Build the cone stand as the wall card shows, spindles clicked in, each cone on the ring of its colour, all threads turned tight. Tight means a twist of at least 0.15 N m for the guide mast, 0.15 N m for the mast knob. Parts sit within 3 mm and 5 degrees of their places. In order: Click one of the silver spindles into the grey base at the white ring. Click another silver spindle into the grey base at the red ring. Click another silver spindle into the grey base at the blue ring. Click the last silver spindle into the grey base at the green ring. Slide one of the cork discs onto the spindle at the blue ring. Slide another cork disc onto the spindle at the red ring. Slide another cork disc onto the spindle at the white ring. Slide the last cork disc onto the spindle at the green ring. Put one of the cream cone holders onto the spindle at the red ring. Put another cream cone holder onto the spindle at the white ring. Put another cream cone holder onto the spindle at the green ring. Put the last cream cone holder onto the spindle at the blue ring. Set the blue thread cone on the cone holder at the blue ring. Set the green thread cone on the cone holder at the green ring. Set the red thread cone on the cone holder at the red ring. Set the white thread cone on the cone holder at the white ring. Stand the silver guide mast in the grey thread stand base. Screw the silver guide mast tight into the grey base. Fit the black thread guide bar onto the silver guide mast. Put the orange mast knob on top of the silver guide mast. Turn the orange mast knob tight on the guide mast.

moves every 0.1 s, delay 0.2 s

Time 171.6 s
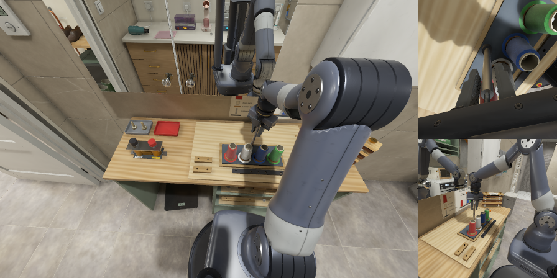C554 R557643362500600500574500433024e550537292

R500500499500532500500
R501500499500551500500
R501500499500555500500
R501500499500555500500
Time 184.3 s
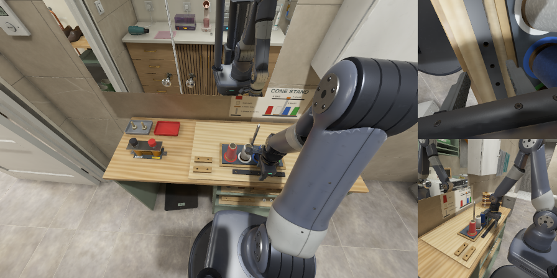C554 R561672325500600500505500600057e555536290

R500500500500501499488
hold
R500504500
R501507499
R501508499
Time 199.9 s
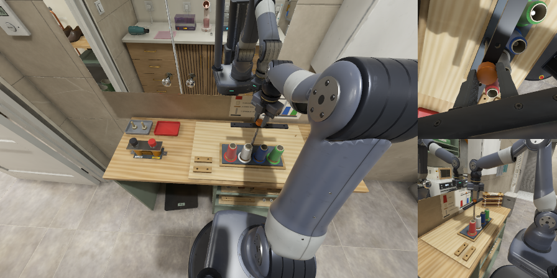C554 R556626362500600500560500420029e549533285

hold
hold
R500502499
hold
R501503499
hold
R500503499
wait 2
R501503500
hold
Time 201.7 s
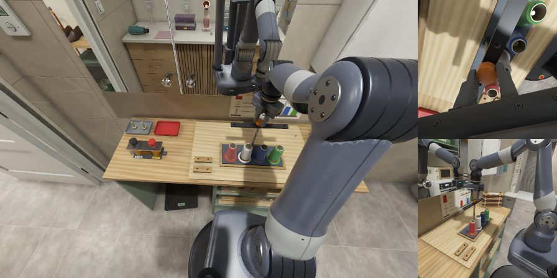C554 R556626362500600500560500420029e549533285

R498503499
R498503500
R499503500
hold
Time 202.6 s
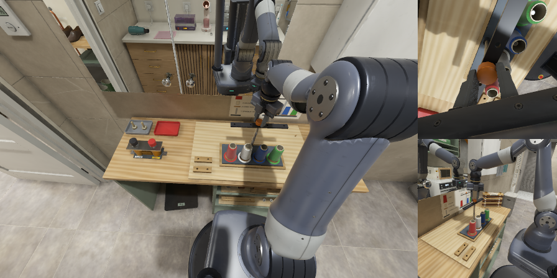C554 R556626362500600499560500420029e550534286

R503502500
R504503499
R503503497
R503502497
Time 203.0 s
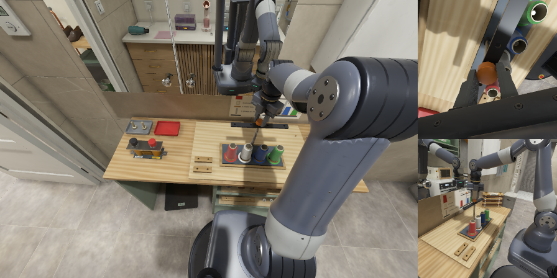C554 R557626362499600500560500420029e550533285

R501500499
R501501499
R501502499
R500502499501500500500
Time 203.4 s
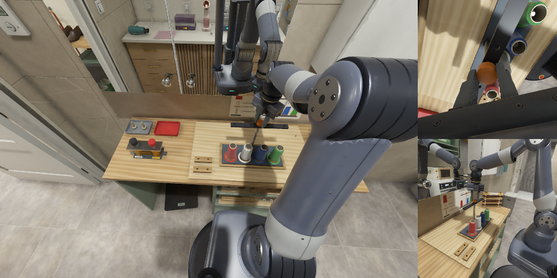C554 R557627362500600500560500420029e550533285

R501503499
hold
R501504499500500500500
R500504499499500500500
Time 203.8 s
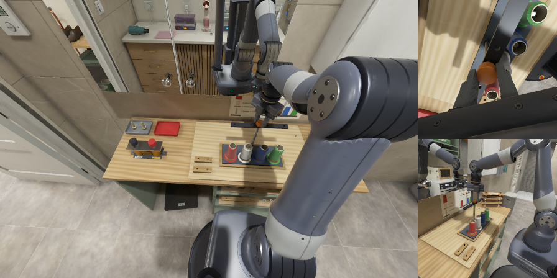C554 R557627362500600500560500420029e550534285

R500503499
R500503499499500500500
hold
hold
R500500500500500500500
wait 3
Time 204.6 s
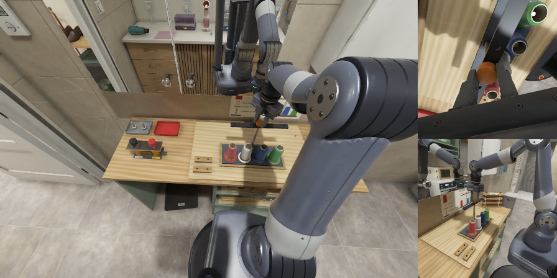C554 R557627362500600500560500420029e550534286

hold
R500500500500518500500
R500500500500537500500
R500500500500544500500
R501500499500538500513
R501500499500502500500
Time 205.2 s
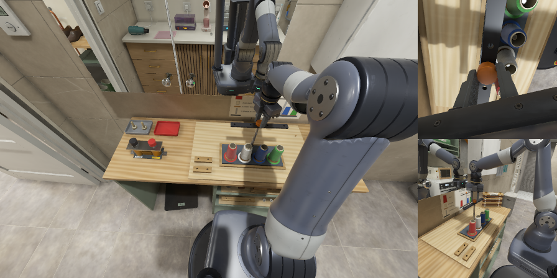C554 R557627362500600500520500402029e550534286

R500500499500466500500
R500499499500449500500
R500499499500445500500
R501500500500446500500
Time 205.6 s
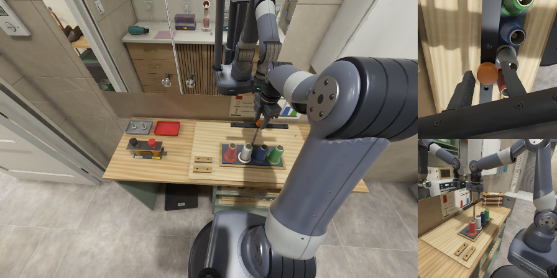C554 R557627362500600500540500408042e550534285

R501500500500453500478
R500499499500491500500
R500499499500532500500
R500499499501551501500
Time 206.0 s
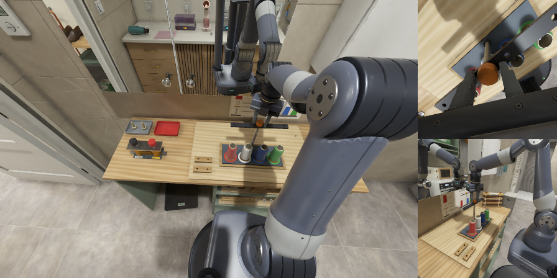C554 R557627362501600499587499451030e550534286

R500499499500555500500
R500499499500555500500
R500499499500547500513
R500499499500510500500
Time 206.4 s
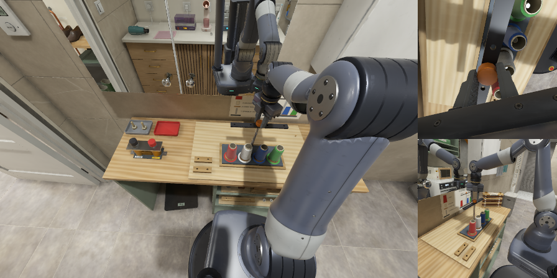C554 R557627362500600500536500407029e550534286

R500500499500468500500
R500500499500449500500
R500500499500446500500
R500499500500446500500
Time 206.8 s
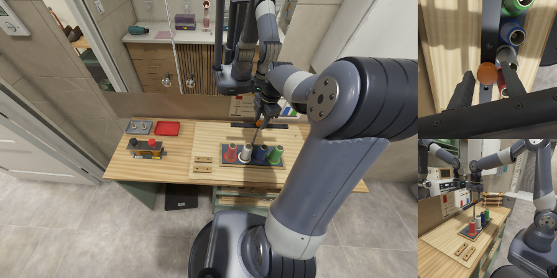C554 R557627362500600500541500409042e550534286

R501499500500453500478
R501500499500491501500
R501500499501532500500
R500499499500551500500
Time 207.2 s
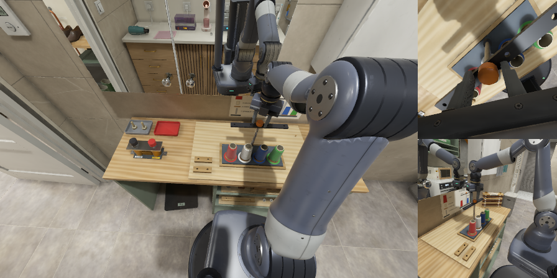C554 R557627362500600499587500451032e550534286

R500499499500555500500
R500499499500555500500
R500499499500547500513
R500499499500508500500
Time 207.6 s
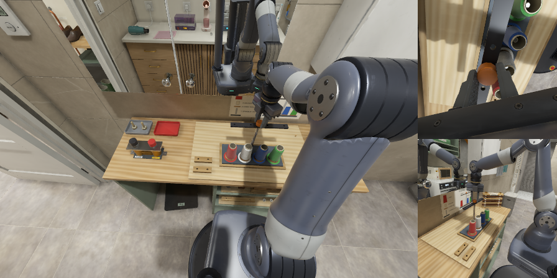C554 R557628362500600500535500406029e550534286

R500499499500467500500
R500500499500449500500
R500500499500446500500
R501500499500446500500
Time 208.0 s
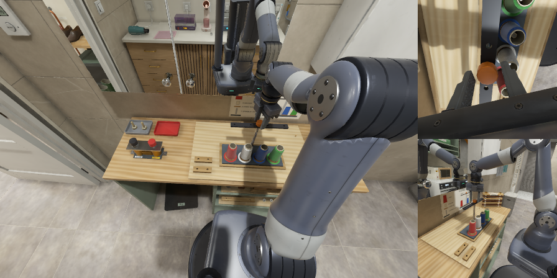C554 R557627362500600500541500409042e550534285

R501499500500453500478
R501499500500491500500
R500500499500532500500
R500500499500551500500
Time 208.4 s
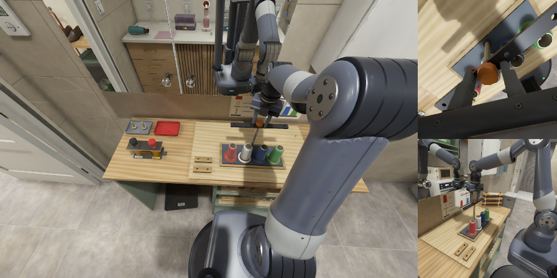C554 R557627362500600499587500451031e550534286

R500500499500554500500
R500500499500554500500
R500500499500547500513
R500500499500510500500
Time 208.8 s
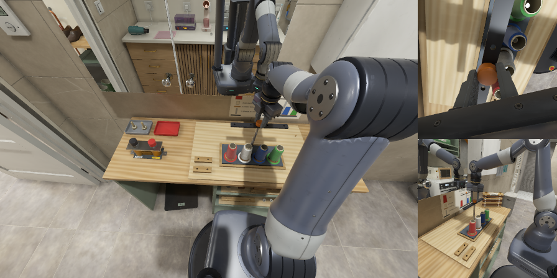C554 R557627362500600500527500404029e550534286

R500500499500468500500
R500499499500449500500
R500499500501445500500
R500499500501446500500
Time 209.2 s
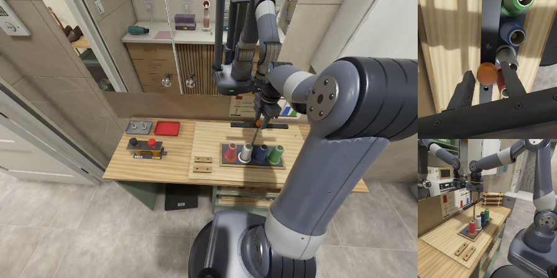C554 R557628362500600500541500409042e550534286

R500499499500453500478
R501500499500491500500
R501500499500532500500
R501500499500551500500
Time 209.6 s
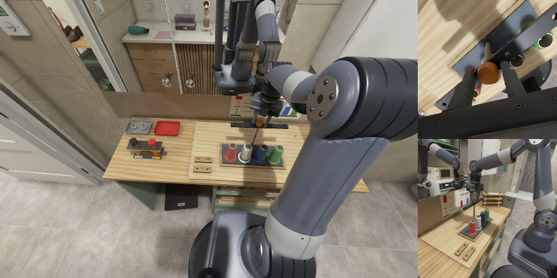C554 R557628362500600500587500451032e550534286

R500499499500555500500
R500499499500555500500
R499499499500551501500
R499499499500532501500
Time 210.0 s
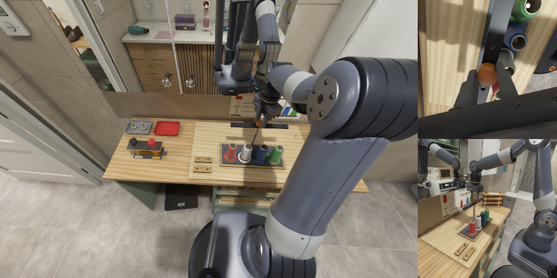C554 R557628362500600500536500407028e550534286

R500499499500511500500
hold
hold
R499499499500477500513
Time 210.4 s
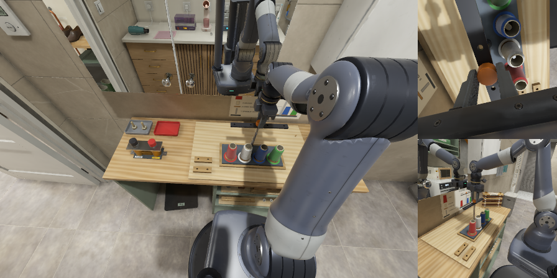C554 R557628362500600500498500400028e550534285

R499499499500454500500
R500499499500446500500
R501500499500446500500
R501500500500445500500
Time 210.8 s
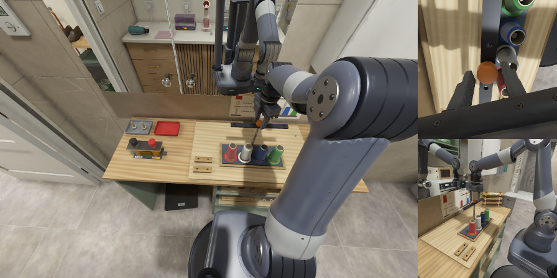C554 R556627362500600500541500409041e550534285

R501500500500453500479
R500499499500491500500
R500499499500533500500
R500499499500551500500
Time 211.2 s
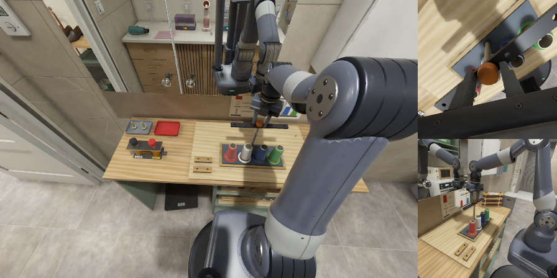C554 R557628362501600500587499451030e550534286

R500499499500555500500
R500499499500555500500
R499499499500548500513
R499499499500508500500
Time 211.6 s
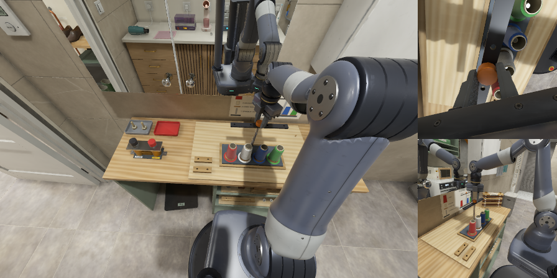C554 R557628362500600500525500403029e550534286

R500500499500468500500
R501500499500449500500
R501500499500446500500
R501499499500445500500
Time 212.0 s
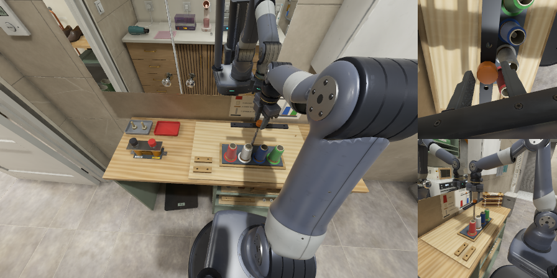C554 R556628362500600500540500409042e550534286

R501499500500452501478
R500499500500491501500
R500500499500532500500
R500500499500551500500
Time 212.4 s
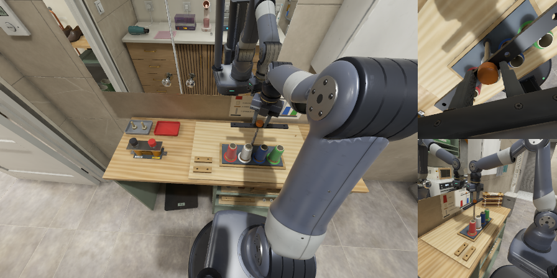C554 R557628362500600499589500455034e550534286

R500500499500554500500
R499500499500555499500
R499500499500548500512
R499500499500509500500
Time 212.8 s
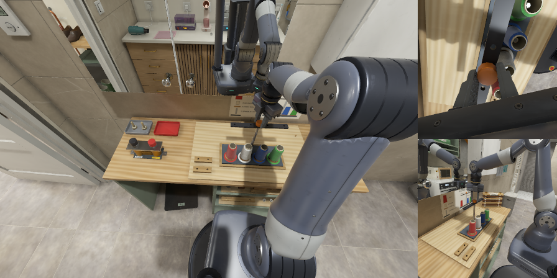C554 R557628362500600500536500407029e550534286

R500499499500468500500
R501499499500449500500
R501499499500445500500
R501500499500445500500
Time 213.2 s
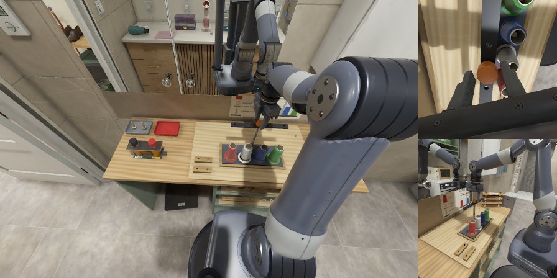C554 R557628362500600500549500413041e550534286

R500500500500453500479
R500499500500491500500
R500499499500531500500
R500499499501551500500
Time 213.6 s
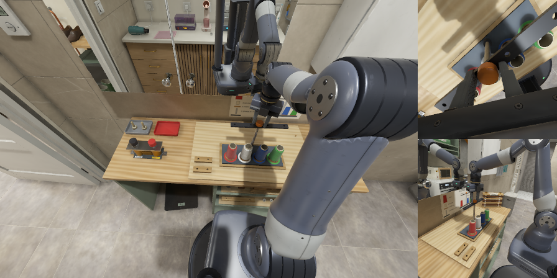C554 R557628362500600499587499451029e550534286

R500499499500555500500
R500499499500555500500
R500499499500547500513
R500499499500509500500
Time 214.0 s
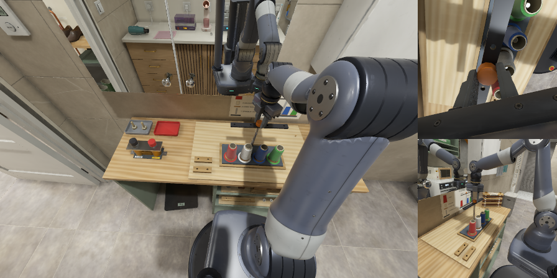C554 R557628362500600500536500407029e550534286

R500499499500468500500
R500500499500449500500
R500500500500445500500
R500499500500446500500
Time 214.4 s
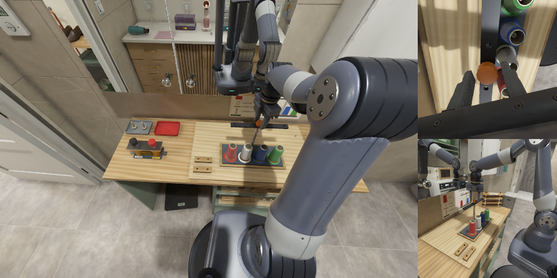C554 R557628362500600500550500413042e550534286

R501499499500453500478
R501500499500491500500
R501500499500531500500
R500499499500551500500
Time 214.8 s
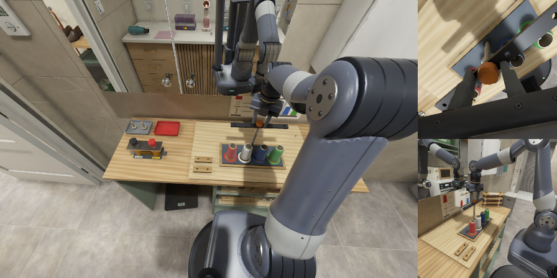C554 R557628362501600499589499455036e550534286

R500499499500555500500
R500499499500555500500
R500499499500547500513
R500499499500508500500
